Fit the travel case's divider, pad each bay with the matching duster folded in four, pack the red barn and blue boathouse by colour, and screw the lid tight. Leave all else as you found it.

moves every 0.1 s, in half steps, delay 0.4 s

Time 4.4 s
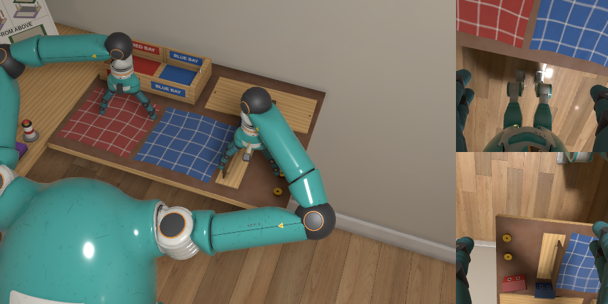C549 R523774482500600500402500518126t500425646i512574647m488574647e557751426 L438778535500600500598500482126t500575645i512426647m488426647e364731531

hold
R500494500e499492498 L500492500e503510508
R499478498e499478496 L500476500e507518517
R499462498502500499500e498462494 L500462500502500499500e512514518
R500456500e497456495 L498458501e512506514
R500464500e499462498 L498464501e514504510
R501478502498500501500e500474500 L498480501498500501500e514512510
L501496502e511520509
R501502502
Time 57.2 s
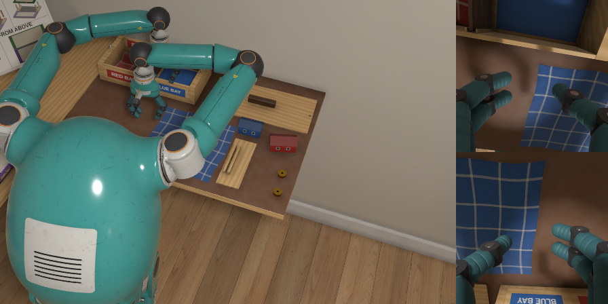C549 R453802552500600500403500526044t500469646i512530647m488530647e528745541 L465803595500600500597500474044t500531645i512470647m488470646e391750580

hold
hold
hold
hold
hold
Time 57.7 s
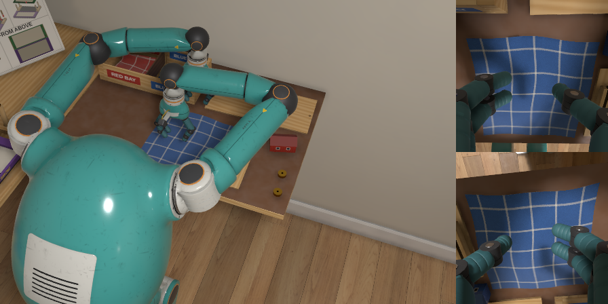C549 R470802535499600500407499538044t500469646i512530647m488530647e543745516 L487803576499600500593501462044t500531645i512470647m488470646e412750571

hold
hold
R500506500 L500506500
R500538500 L500538500
R503572501 L500572500500498500500
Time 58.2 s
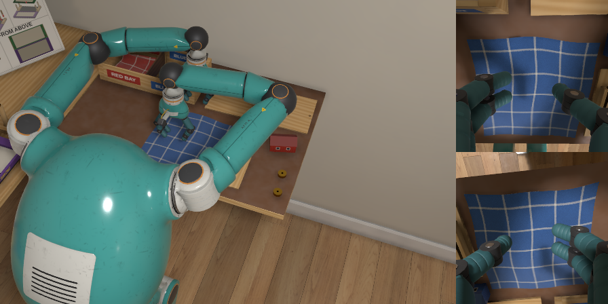C549 R470802536500600500407500537044t500469646i512530647m488530647e542745517 L486803577500600500593500462044t500531645i512470647m488470646e411750571

R504590502500498500500 L501590502
R503588501 L501586502
R500576500 L500576500
R500564500 L500564500
R500546500e499522503 L500546500
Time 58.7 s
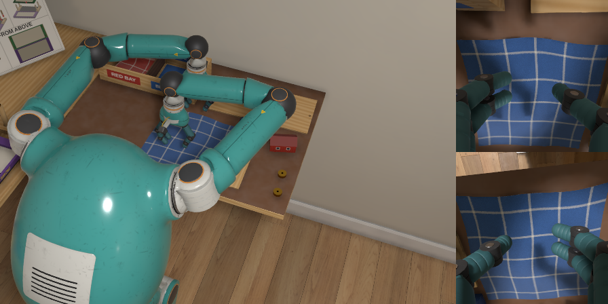C549 R470815537500600500407500537044t500469646i512530647m488530647e543753518 L486816578500600500593500463044t500531645i512470647m488470646e411757572

R500528500 L500528500
R500512500 L500512500
Rm500501500
hold
Rm500502500
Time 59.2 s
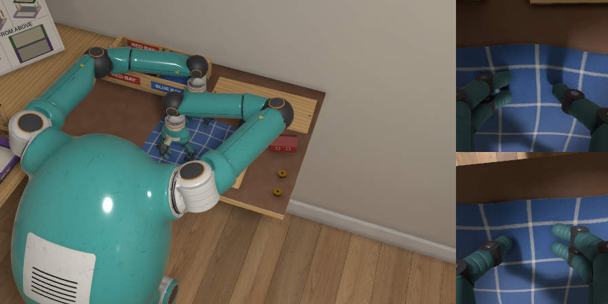C549 R470830537500600500407500536043t500469646i512529646m488529646e542761519 L486831578500600500593500463044t500531645i512470646m488470646e411765572

Rt500504500i500497500m500497500 Lt500496500i500504500m500503500
Rt500505500i500496500m500496500 Lm500504500
Lt500496500
Rt500505500i500496500m500496500 Lt500495500i500504500m500504500
Rt500505500i500496500m500496500 Li500504500m500504500
Rt500505500 Lt500496500
Rt500505500i500496500m500496500 L498506501t500496500i500504500m500504500
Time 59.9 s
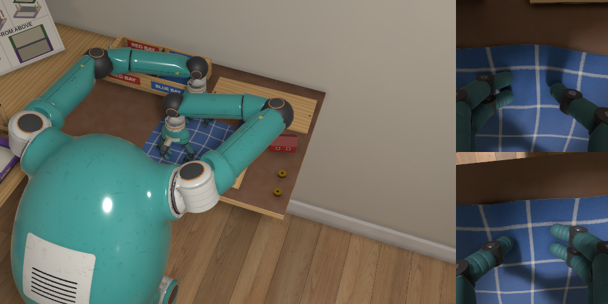C549 R470830537500600500407499537038t500472645i512527646m488526646e543762519 L486831577500600500593500463038t500528645i512472646m488473646e411765572

Rm500496501 Lt500496501i500504501m500504501
Rt500504501i500497501 Lt500496501
Rt500504501i500497501m500496501 Lt500495500i500504500m500504500
Rt500505500i500496500m500495500 Lt500494500i500505500m500505500
Rt500506500i500495500m500495500 Lt500494500i500505500m500505500
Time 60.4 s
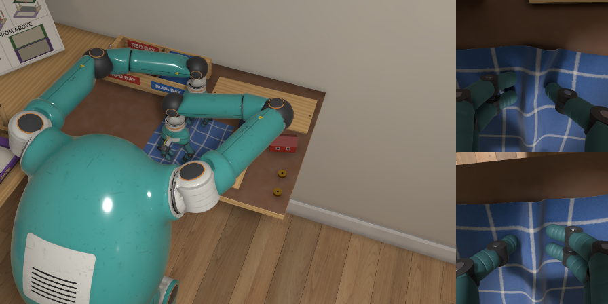C549 R470830537500600500407500537027t500478645i512522646m488521646e542761519 L486831577500600500593500463028t500522645i512477646m488477646e411765572

Rt500506500i500495500m500495500 Lt500495500i500504500m500505500
Rt500505500i500496500m500495500 Lt500495500i500505500m500505500
Rt500505500i500496500m500495500 Lt500495500m500505500
Rt500505500i500496500m500495500 Lt500495500i500504500m500505500
Rt500505500i500496500m500495500 Lt500495500i500504500m500505500
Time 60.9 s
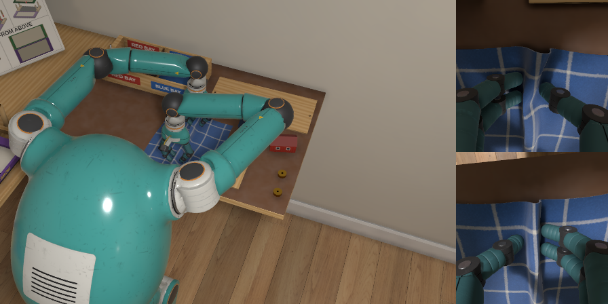C549 R470830537500600500407500537014t500485646i512517646m488515647e542761519 L486831577500600500593500463014t500515646i512483646m488483647e411765572

Rt500504500i500496500m500495500 Lt500495500i500504500m500505500
Rt500504500i500496500m500496500 Lt500495500i500504500m500505500
Rt500504500i500496500m500496500 Lt500496500i500504500m500505500
Rt500500501i500496500m500495500 Lt500501500i500504500m500505500
Rt500499500i500496500 Li500505500m500501500
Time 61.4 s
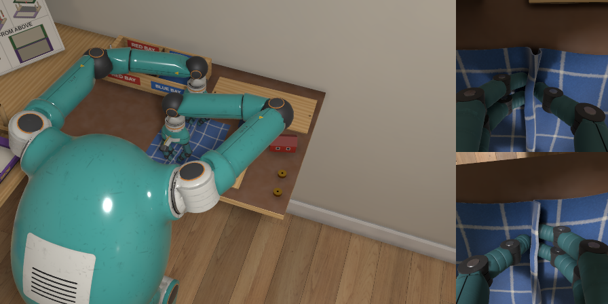C549 R470830537500600500407500537000t500492645i512511646m488508646e542761519 L486831577500600500593500463001t500507645i512489646m488490646e411765572

Ri500495500m500499500 Lt500500499i500505500
Ri500495500 Li500505500
Ri500495500 Lt500499500i500505500
Rt500501499i500499499m500499499 Lt500495498i500504498m500504498
Rt500512495i500492496m500490496 Lt500484492i500512494m500513494
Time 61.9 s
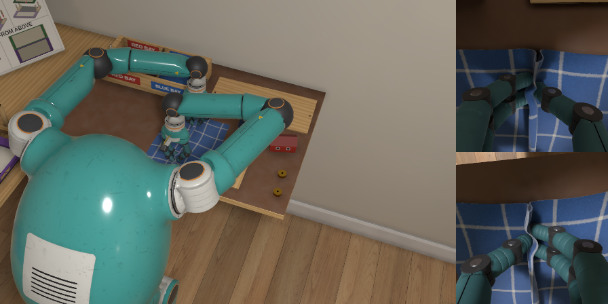C549 R470830537500600501407499536000t500492646i512506647m488506647e542761519 L486831578500600500593500463000t500508646i512494647m488492647e411765572

R503508498t500522488i500484491m500483491 Lt500474485i500520489m500521490
Rt500528483i500478488m500477488 Lt500472482i500522487m500522488
Rm500478488
Rt500527483
hold
hold
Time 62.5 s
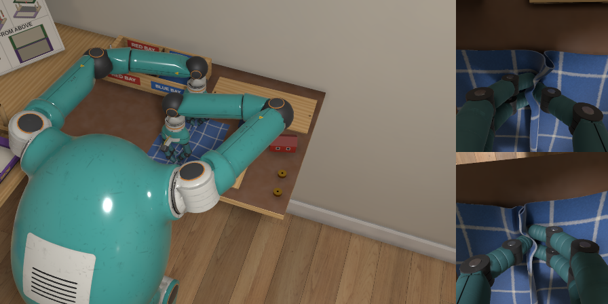C549 R470830537500600500407500537000t500493645i512504646m488504646e542762519 L486831577500600500593500463000t500506645i512496646m488494646e411765572

hold
hold
L498504501
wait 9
R502504499
hold
L499502503
R499502498
R500500500 L499500503
L498498501
R501498497
R501496497 L501496502
R500492500 L501492502
R500486500 L500484500
R499466498 L500464500
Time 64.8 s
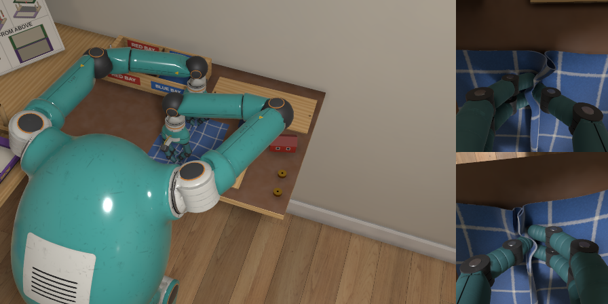C549 R470830537500600500407500537000t500493645i512504646m488504646e542761519 L486831577500600500593500463000t500506645i512496646m488494646e411765572

R501444497 L503444501
R507432496 L508434497
R513432494 L514432496
R519430492 L519430492
R522430490 L523428492
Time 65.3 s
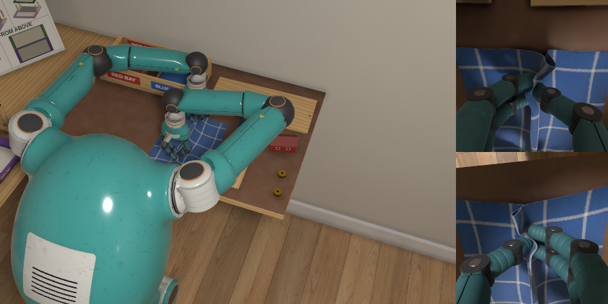C549 R470822537500600500407500537000t500493645i512504646m488504646e543757518 L486823577500600500593500463000t500506645i512496646m488494646e411761572

R524430489e518456469 L525428491
R522434490e512456471 L523434492
R513458494 L514458496
hold
hold
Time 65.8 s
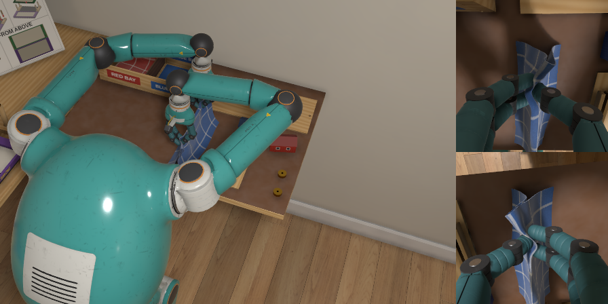C549 R475804535500600500407500537000t500493645i512504646m488504646e547746512 L491804575500600500593500463000t500506645i512496646m488494646e416751569

hold
hold
hold
hold
hold
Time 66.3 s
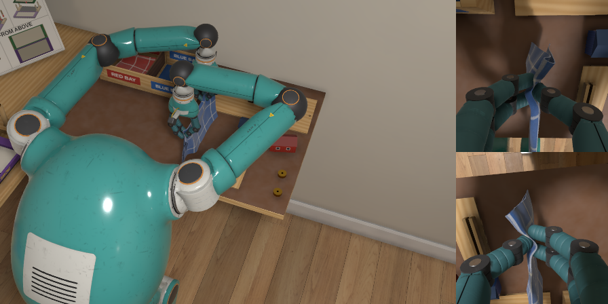C549 R477798534500600500407500536000t500493645i512504646m488504646e548743510 L493799575500600500593500463000t500506645i512496646m488494646e418748567

hold
hold
hold
hold
hold
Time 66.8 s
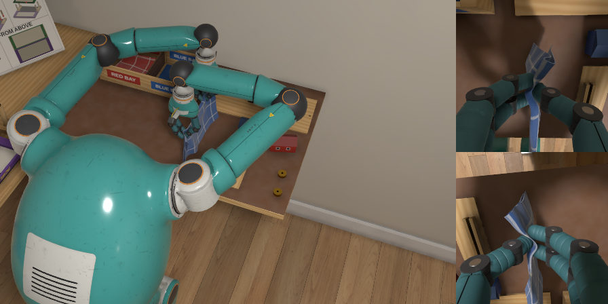C549 R477798534500600500407500536000t500493645i512504646m488504646e548743510 L493799575500600500593500463000t500506645i512496646m488494646e418748567

hold
hold
hold
hold
R476518511 L478518510
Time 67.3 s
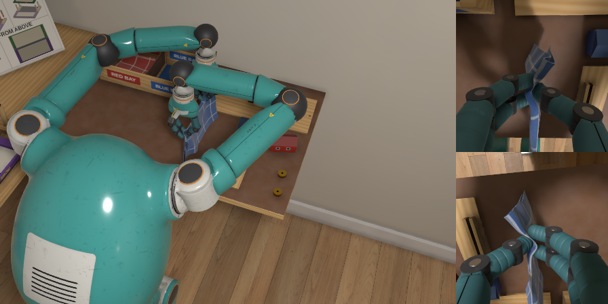C549 R477798534500600500407500536000t500493645i512504646m488504646e548743510 L493799575500600500593500463000t500506645i512496646m488494646e418748567

R453536519 L453536519
R440546525 L438546526
R442546524 L440546525
R444548520 L445548522
R447552521 L449550521i500521488
R448556520 L451552520
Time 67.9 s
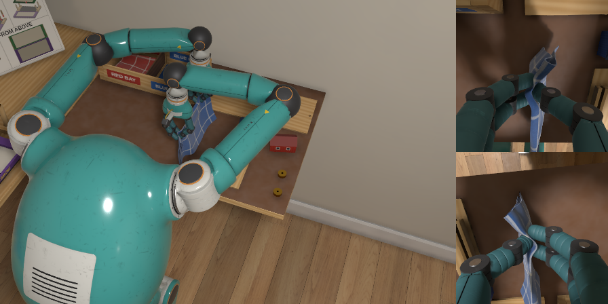C549 R469804537500600500407500536000t500493645i512504646m488504646e542746517 L485805578500600500593500463000t500506645i512496646m488494646e410751572

R451556520 L451554520
R451556520 L451554520e450518511
R453554519 L454550518
R458548516 L461542516
R467538512e463520517 L468536514
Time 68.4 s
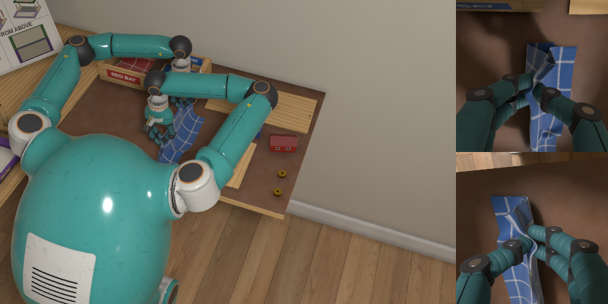C549 R455817543500600500407500536000t500493645i512504646m488504646e529754528 L471818583500600500593500463000t500506645i512496646m488494646e396758577

R480522506e479506509 L483520507
hold
hold
hold
Rt500526484 Lt500474483m500521489
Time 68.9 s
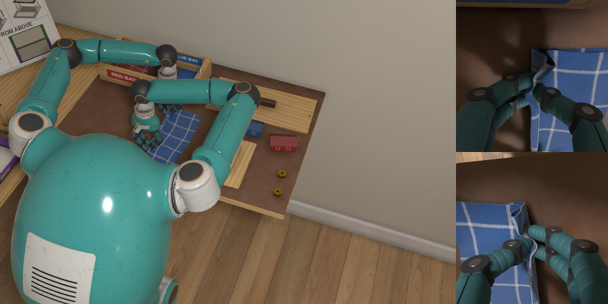C549 R446828546500600500407500537000t500493645i512504646m488504646e519760533 L462829587500600499593500463000t500506645i512496646m488494646e387762579

Rt500517490i500488493m500487493 Lt500483489i500513493m500513493
R500500500t500500497i500503498m500503498 Lt500500497i500497498m500498498
Rt500487501i500515501m500514501 Lt500513500i500485500m500487500
Rt500485501i500516501m500516501 Lt500515501i500483501m500485501
Rt500487502i500514502m500514502 Lt500514502i500486502
Rt500495501i500506501m500506501 Lt500506501i500494501m500495501
Ri500501500
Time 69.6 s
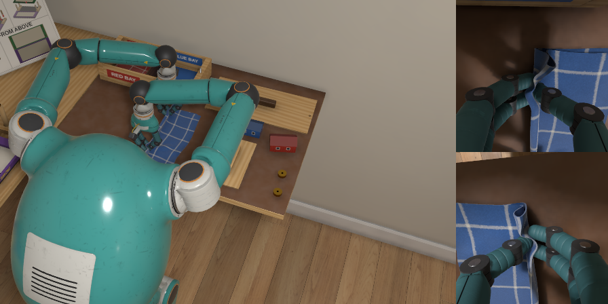C549 R446828546500600500407500537000t500492644i512506645m488506645e519760533 L462829587500600499593500463000t500507643i512494645m488493645e387762579

Lt500499500
Lt500499500
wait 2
R500464500t500492500i500508500m500507500 Lt500509500i500491500m500491500
R504430502500494500500t500490500i500510500m500509500 L500494500t500510500i500490500m500490500
R519424507500474500500m500508499 L500464500502498499500i500492500
R534438511500452500500 L499434498500494500500
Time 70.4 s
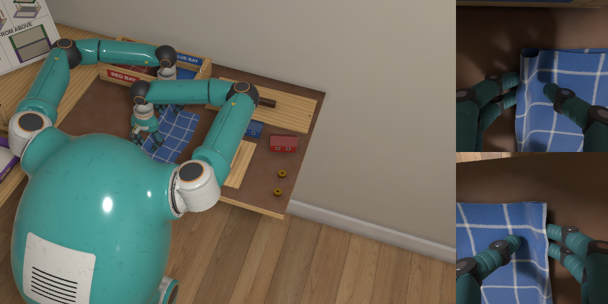C549 R446828546500600500407500537025t500479646i512520647m488521647e519760533 L462829587500600499593500463024t500521645i512480647m488480647e387762579

R545458514503436501500 L492428488498472501500
R549476516503430501500m500501500 L484440479498450501500
R550484517502428499500 L480458473497436499500
R550484517500428500500e541498475 L479472471497430499500
R550486517500428500500e538496475 L477482472497428499500
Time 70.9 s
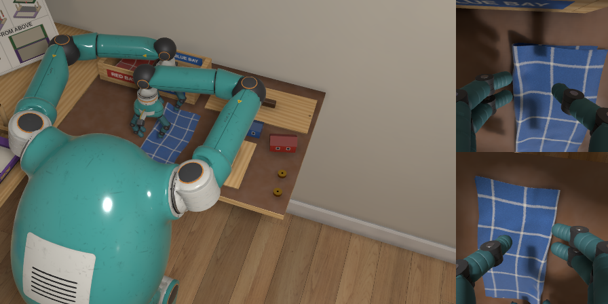C549 R452812549499600501400499506044t500469646i512530647m488529646e526752530 L461817586500600500596500472044t500531645i512470647m488470647e386756578

R550484517503428501500 L480484473497430499500
R550484517503428501500 L480484473497430499500
R552486516503428501500 L479488471497428499500
R550484517503428501500 L479484471497428499500e474478493
R546486515502434499500 L479484471497430499500e472476494
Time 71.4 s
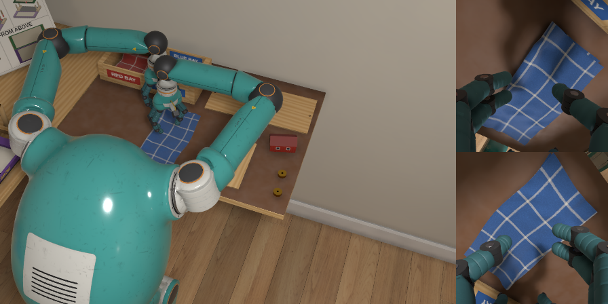C549 R465807553497600502418499443044t500469646i512530647m488530646e536752523 L456809579502600498594499534044t500531645i512470647m488470647e379751578

R528492510502458499500 L479484471497430499500e472480494
R509498503500484500500 L480488473497434499500e480484494
L487494484497458499500e488490496
L497496495497484499500
hold
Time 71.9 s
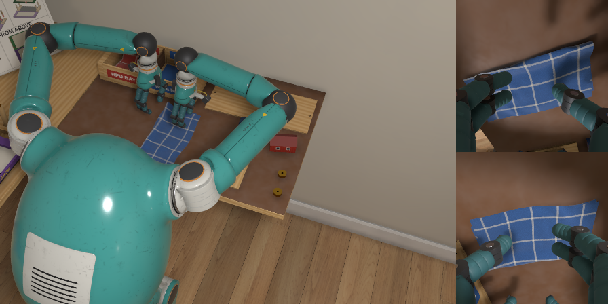C549 R477804557495600502462500407044t500469646i512530647m488530646e544753517 L450805571504600499554499584044t500531645i512470647m488470647e372746577

hold
R491536504500498500500 L509536496500498500500
R484572508500496500500 L519572490500496500500
R481588508500496500500 L523586487500496500500
R486582507500496500500e491538511 L519582490500496500500
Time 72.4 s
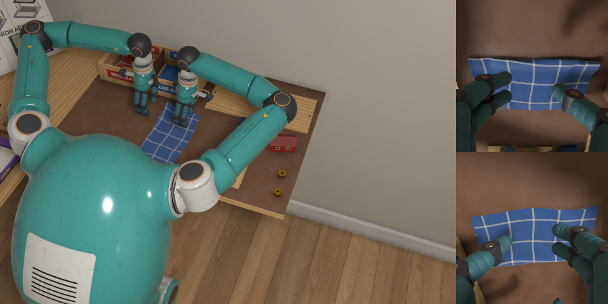C549 R477804557495600502463500407044t500469646i512530647m488530646e544754517 L448804569505600498536500593044t500531645i512470647m488470647e370745576

R492574503 L510574493
R498562501 L503562498
R499544498 L500544500
R500528500 L500526500
L500512500
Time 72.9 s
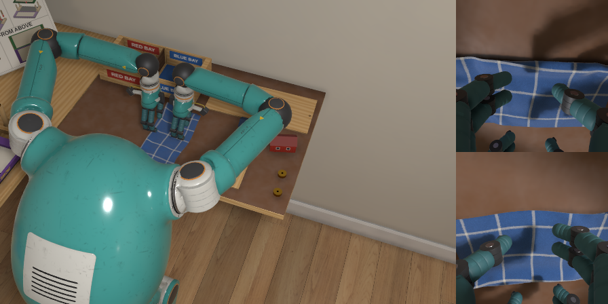C549 R473824559495600501466499406044t500469646i512530647m488530646e541764521 L453825566505600498534500594044t500531645i512470647m488470647e376755579

R500508500
hold
R500508500i500500501
Rt500505500i500497501m500496500 Lt500496500i500503501m500504500
Ri500496501m500495500 Lm500505500
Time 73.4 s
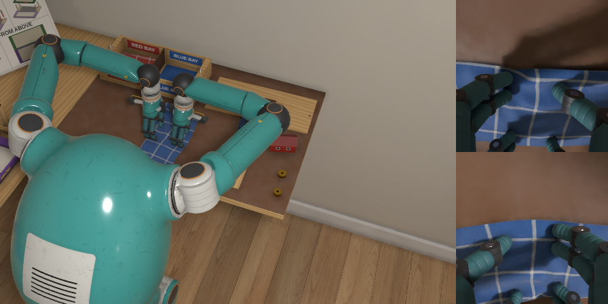C549 R473830559495600501466500406044t500469646i512530646m488530646e541767521 L453831566505600498534500594043t500531645i512471646m488470647e377759579

Rt500505500 L501506502t500495500i500504501m500505500
Rt500505500i500496500m500495500 Lt500496500m500505500
R501508502t500505500i500496500m500495500 Lt500496500i500504501m500505500
Rt500505500i500496500 Lt500496500i500504501m500505500
Rt500505500i500496501m500495500 Lt500496500m500505500
Rt500505500i500496501m500495500 Lt500496500i500504500m500505500
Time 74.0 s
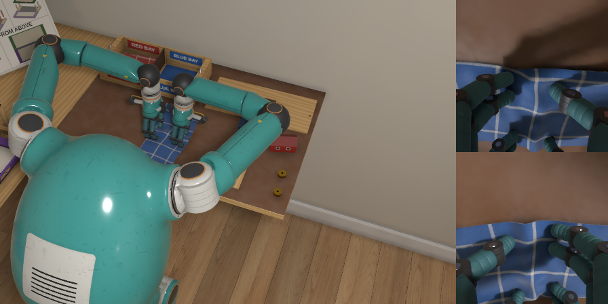C549 R473830559495600501467500406036t500473646i512528646m488525646e541767521 L453831566505600498534501594036t500526645i512473646m488475647e377759579

Rt500505500i500496501m500495500 Lt500496500i500504500m500505500
Rt500505500i500496500m500495500 Lt500496500m500505500
Rt500505500i500496500m500495500 Lt500496500i500503501m500505500
Rt500505500i500496500m500495500 Lt500496500i500503501m500505500
Rt500505500i500496501m500495500 Lt500496500i500503501m500505500
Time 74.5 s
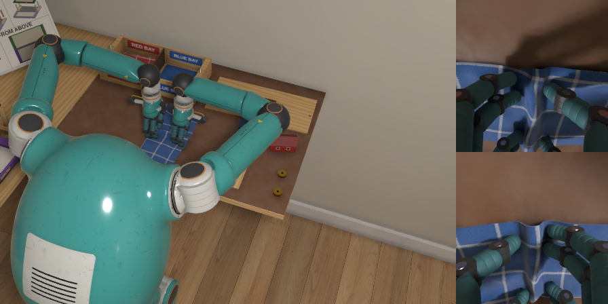C549 R473830559495600501466500406024t500480645i512524646m488518646e541767521 L453831566505600498534501594025t500521645i512476646m488482647e377759579

Rt500504500m500495500 Lt500495500i500503501m500505500
Rt500504500i500496501m500495500 Lt500495500i500504501m500505500
Rt500504501i500496501m500495500 Lt500495500m500506500
Rt500504500i500496500m500494499 Lt500495500i500504501m500506500
Rt500505500i500496500m500494499 Lt500495500i500504501m500506500
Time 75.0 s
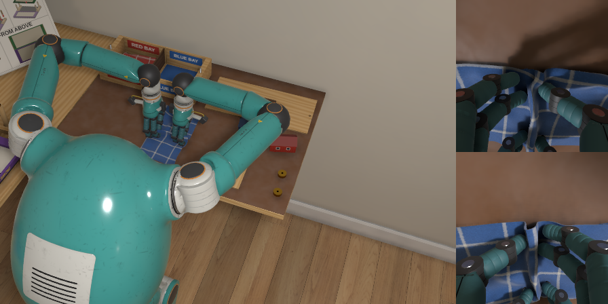C549 R473830559495600502466500406010t500488645i512519646m488512647e541768521 L453831566505600498534500594014t500515645i512479646m488489647e377759579

Rt500501499i500495500m500493499 Lt500494499i500499500m500507499
R502508499m500496499 Lt500493499
Ri500495500m500498499 Lt500493497i500505499m500507497
Rt500501500i500495500 Lt500483491i500514496m500515492
Rt500501500i500498500 Lt500474483i500522492m500524487
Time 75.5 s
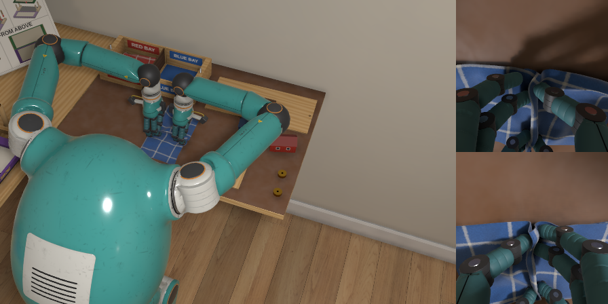C549 R473830559495600502466500406002t500491646i512514646m488508648e541767521 L453830566505600498534500594004t500510646i512482647m488494648e377759579

Rt500511495i500493497m500489495 Lt500472481i500519491m500526485
Rt500521489i500485493m500481491 Lt500473482
Rt500528482i500479489m500475486 Lm500526486
Li500513494
R503506501t500527483m500475487
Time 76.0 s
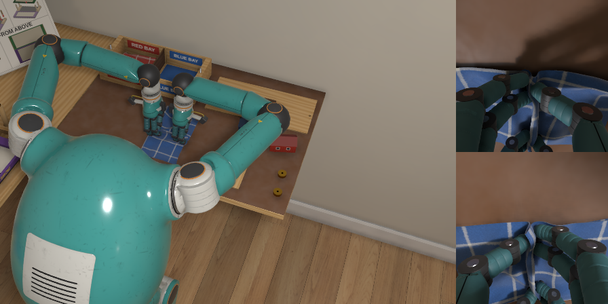C549 R473830559495600502467500406002t500490646i512511647m488507647e541767521 L453831566506600498534500594000t500506645i512492644m488494647e377759579

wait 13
R503504501 L498504501
hold
hold
R504502499 L498502501
R504500499 L498500501
R503500501
R503498501 L498498501
R503496501 L498496501
R503492498 L498492501
R502484499i500482491 L498484501
R503460501 L497460499
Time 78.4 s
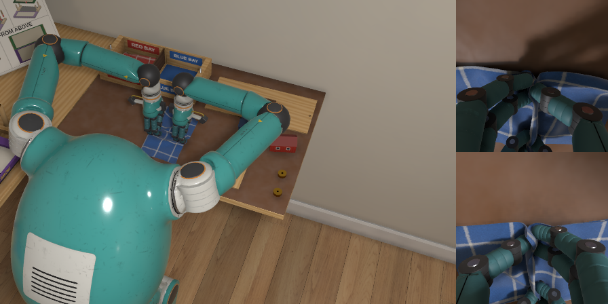C549 R473829559495600501467500406000t500492645i512508645m488507647e541767521 L453830566505600498534500594000t500506645i512493644m488495647e377759579

R503434501t500525485 L497436499e497460495
R502414499 L498416501e496450493
R502404499e500474500 L498406501e494448492
R502400499e498446497 L497402499
R502400499e496428493 L498398501
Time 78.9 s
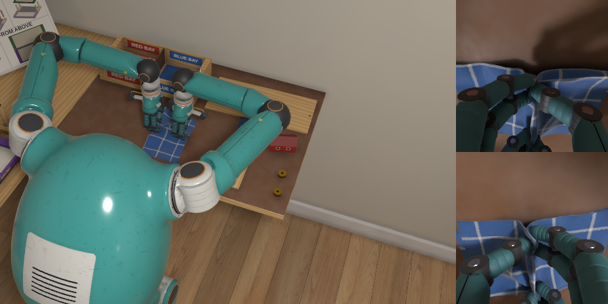C549 R473821559495600501467500406000t500493644i512506644m488507647e541763521 L453822566505600498534500594000t500506645i512493643m488494647e376754578

R503396501e492436496 L498398501
R502404499e489448495 L498404501e502468492
R502444499 L497444499e503480493
R503478501 Le501484494
R503496501500500500500
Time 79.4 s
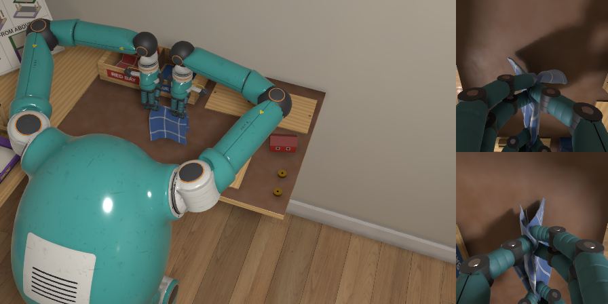C549 R473795559495600502467500406000t500493644i512506644m488507647e539749520 L453795566506600498533500594000t500506645i512493643m488494647e375740575

hold
hold
L498500501
hold
hold
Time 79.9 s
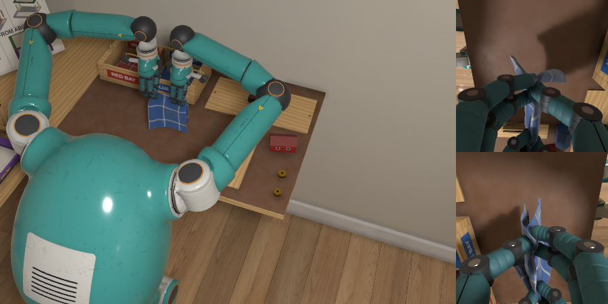C549 R473787559495600502467500406000t500493644i512506644m488507647e538745520 L453788566505600498533500594000t500506645i512493643m488494647e375737574

hold
hold
hold
hold
hold
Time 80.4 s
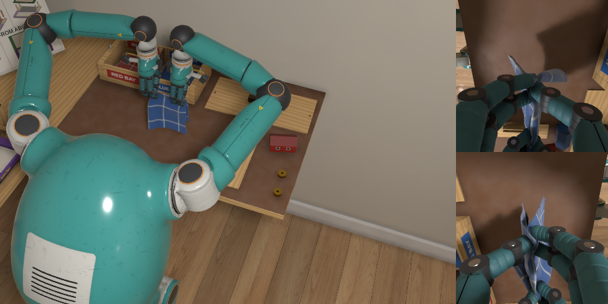C549 R473787559495600502467500406000t500493644i512506644m488507647e538745520 L453788566505600498533500594000t500506645i512493643m488494647e375737574

hold
hold
hold
hold
hold
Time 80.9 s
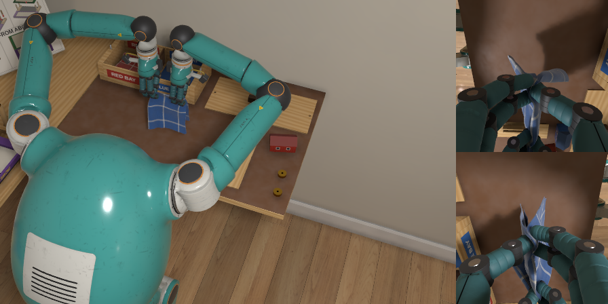C549 R473787559495600502467500406000t500493644i512506644m488507647e538745520 L453788566505600498533500594000t500506645i512493643m488494647e375737574

hold
hold
hold
hold
hold
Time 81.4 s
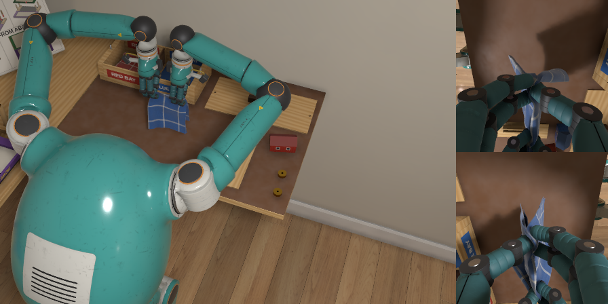C549 R473787559495600502467500406000t500493644i512506644m488507647e538745520 L453788566505600498533500594000t500506645i512493643m488494647e375737574

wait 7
B501501500
B504505500
B509512500
R501502502 B515520501
B520526501
B523530501
B525532501
B525533501
B524531501
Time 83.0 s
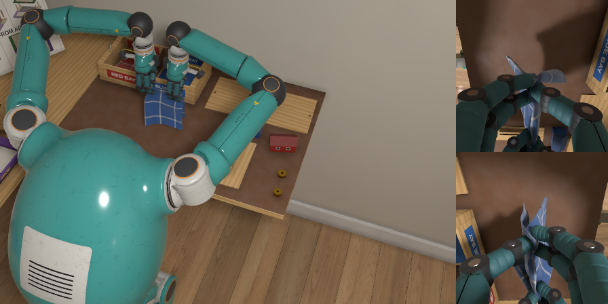C549 R468787567495600502467500406000t500493644i512506644m488507647e533745528 L448788574505600498533500594000t500506645i512493643m488494647e370737582

L498502501 B521528501
B518523501
B513517500
B507509500
hold
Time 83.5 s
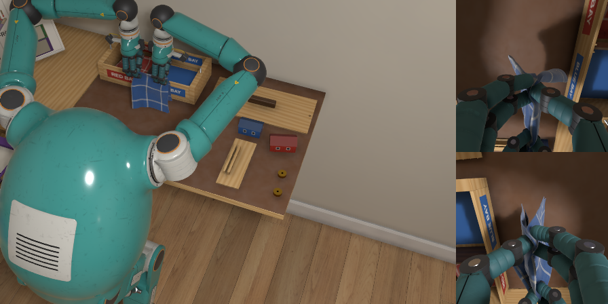C549 R455787586495600502467500405000t500493644i512506644m488507647e521745546 L436788593505600498533500594000t500506645i512493643m488494647e358737600

hold
hold
hold
hold
hold
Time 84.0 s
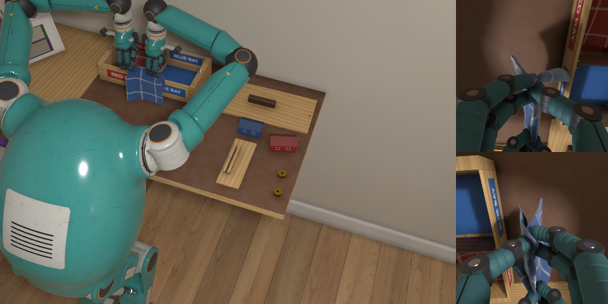C549 R452787590495600502467500405000t500493644i512506644m488507647e518745551 L433788597505600498533500594000t500506645i512493643m488494647e354737605

hold
R500500500 L500500500
hold
hold
hold
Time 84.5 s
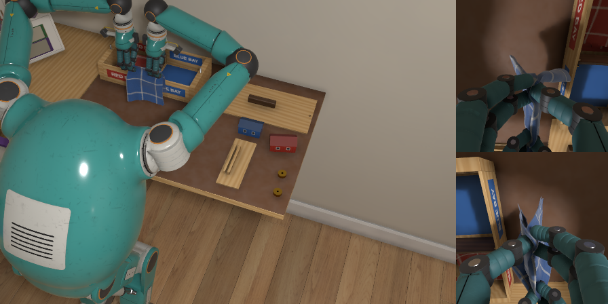C549 R452787590495600502467500405000t500493644i512506644m488507647e518745551 L433788597505600498533500594000t500506645i512493643m488494647e354737605

hold
hold
hold
hold
hold
